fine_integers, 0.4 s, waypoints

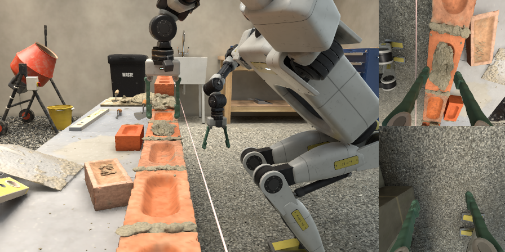R 320 -484 396, 0 0 -100, -98 -17 0, 124. L 602 200 705, 0 -10 -100, 100 0 0, 68. Camera 592 1156 878, -7 -97 -22, -100 7 1
32021,-48353,39631,-24060,20189,67,12400,60156,20045,70494,21727,21699,-1079,6780

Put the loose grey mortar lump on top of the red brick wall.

32007,-48364,39602,-24055,20193,72,12400,60037,19967,66799,21673,21658,-1069,6780
